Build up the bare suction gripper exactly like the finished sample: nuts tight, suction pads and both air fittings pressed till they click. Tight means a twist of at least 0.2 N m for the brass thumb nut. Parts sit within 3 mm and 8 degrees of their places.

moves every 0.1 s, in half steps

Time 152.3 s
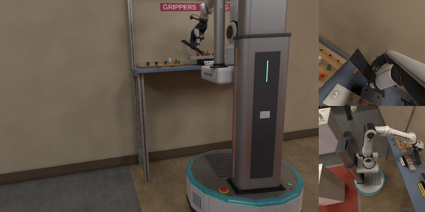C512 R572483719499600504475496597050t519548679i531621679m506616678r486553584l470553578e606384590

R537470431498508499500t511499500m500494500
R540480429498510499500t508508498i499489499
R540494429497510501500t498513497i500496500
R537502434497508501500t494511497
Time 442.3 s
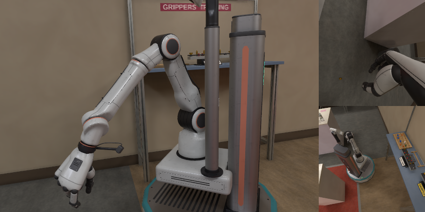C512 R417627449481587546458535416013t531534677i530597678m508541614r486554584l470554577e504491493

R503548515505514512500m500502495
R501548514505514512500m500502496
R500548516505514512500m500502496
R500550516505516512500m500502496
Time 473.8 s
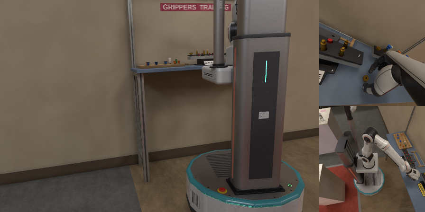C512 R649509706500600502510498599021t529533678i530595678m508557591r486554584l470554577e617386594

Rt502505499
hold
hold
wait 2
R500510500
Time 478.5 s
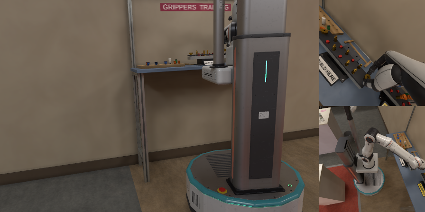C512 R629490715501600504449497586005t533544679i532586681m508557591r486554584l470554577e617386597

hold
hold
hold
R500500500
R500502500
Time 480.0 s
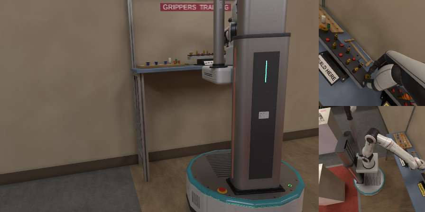C512 R629493715501600504449497586006t533544679i532585681m508557591r486554584l470554577e617387598

hold
hold
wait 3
R499500497502516501500
R500500496502530501500
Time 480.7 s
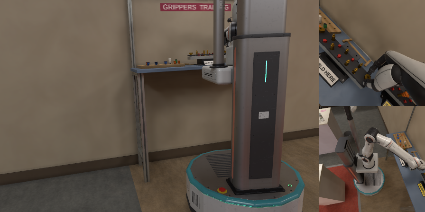C512 R629493715501600504456497590006t533544679i532585681m508557591r486554584l470554577e617386597

R500500496501536498500
R502500496499536497500
R501500494500536500500
R501502494500536500500
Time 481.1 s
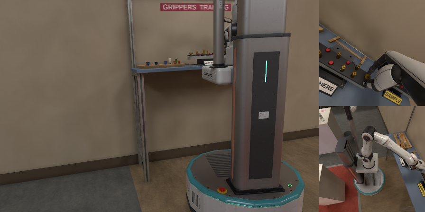C512 R630493714502600503482497598005t532544679i532586681m508557591r486554584l470554577e614385591

R500500496501536498500
R500500496501534498500
R498500495501532498500
R500500496499530497500
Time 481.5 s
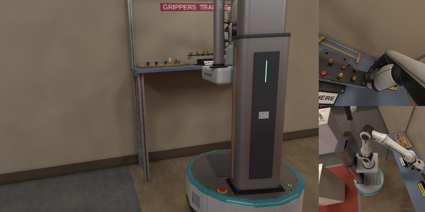C512 R630493713502600503507497600005t532545679i532586681m508557591r486554584l470554577e612384587

R500502496499530497500
R498502495498530499500
R498500495498530499500
R498502495499532497500
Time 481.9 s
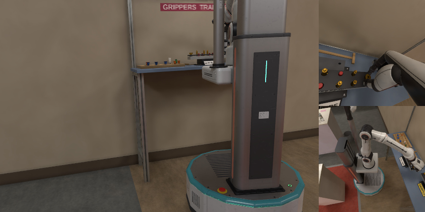C512 R630493713503600502530497595005t532545679i532586681m508557591r486554584l470554577e611384586

R498502495499534497500
R498500495498534499500
R500502496498536499500
R498502495498536499500
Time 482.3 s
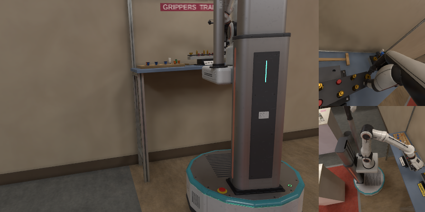C512 R630493712503600501554497584005t532545679i532586681m508557591r486554584l470554577e610384587

R498500495499532497500
R499502497499518497500
hold
hold
R501498498
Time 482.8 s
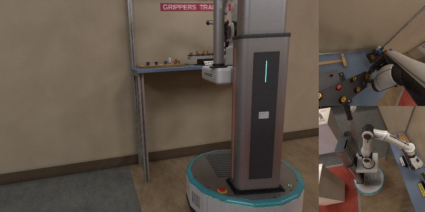C512 R629493712504600501563496577005t532545679i532586681m508557591r486554584l470554577e609384589

R501498498498500499500
R501496498
hold
R501496498
hold
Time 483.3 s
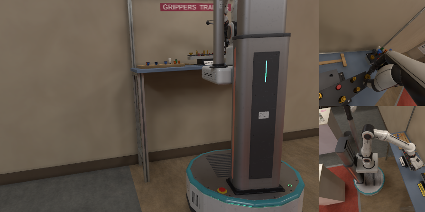C512 R629492712504600500563497577005t532545679i532586681m508557591r486554584l470554577e609384589

hold
Rt502485498i500504500
Rt504487498i500506500
Rt505487497i500507500
Rt500495500i500504500
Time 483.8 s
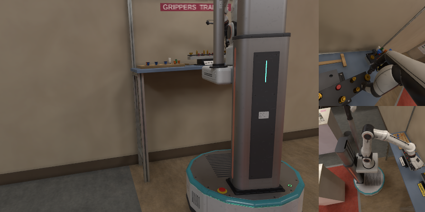C512 R629492712504600501563497577021t536532676i532592681m508557591r486554584l470554577e609384589

Rt496503501i499501499
Rt495507501i499502499
Rt496508500i499502499
Ri499501499
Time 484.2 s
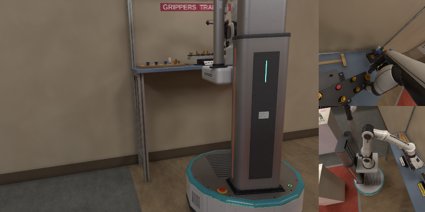C512 R629492712504600500563497577016t531538677i531594679m508557591r486554584l470554577e609384589

Ri499499499
hold
Rt500501500
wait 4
R502498496
hold
hold
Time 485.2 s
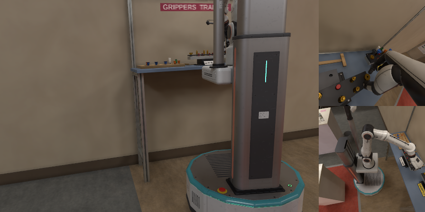C512 R630492712504600500563497577014t531540677i530593679m508557591r486554584l470554577e609384589

hold
R500486500500492500500
R500476500500484500500
R501480498501476503500
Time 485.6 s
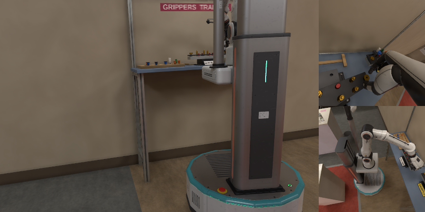C512 R630489712505600501559497581014t531540677i530593679m508557591r486554584l470554577e609384587

R503494499501468503500
R504498502502464501500
R502498501502464501500
R502500501501466503500
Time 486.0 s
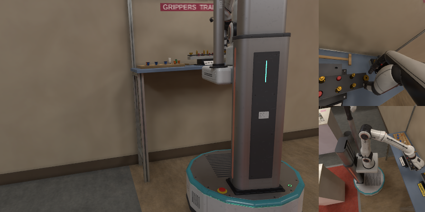C512 R630489712504600502536497593014t531540677i530593679m508557591r486554584l470554577e610384584

R503500499501466503500
R503498499502466501500
R502498501502468501500
R502500501503468504500
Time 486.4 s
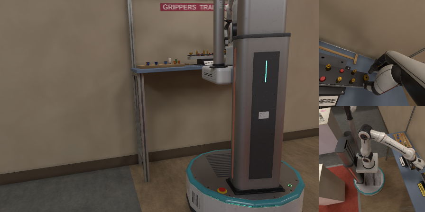C512 R630489713503600502512497599014t531540677i530593679m508557591r486554584l470554577e611384584

R502500501501468503500
R502498501501468503500
R499498502501466503500
R499500502501464503500
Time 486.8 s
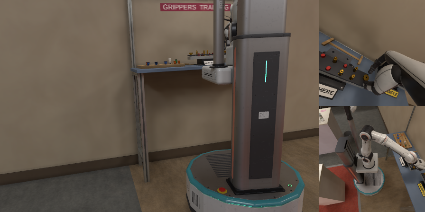C512 R630489713502600503486497599014t531540677i530593679m508557591r486554584l470554577e612384588

R501500503501464503500
R499500502500464504500
R499498502500464504500
R499506502501468503500
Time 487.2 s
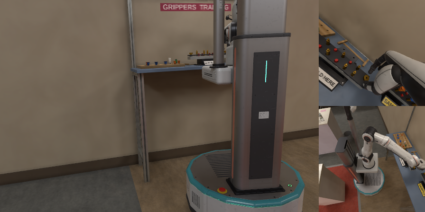C512 R629489714500600504460496591014t531540677i530593679m508557591r486554584l470554577e615385594

R500522500501478503500
R491528495501488503500
R474516486
R468504476
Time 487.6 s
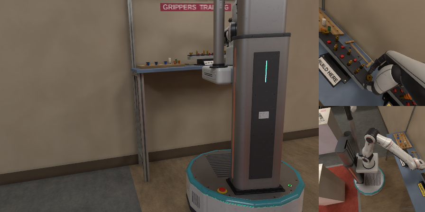C512 R627493713498600504450495586014t531540677i530593679m508557591r486554584l470554577e617386597

R491498470500500500500
R517500477
R524500497
R522498514
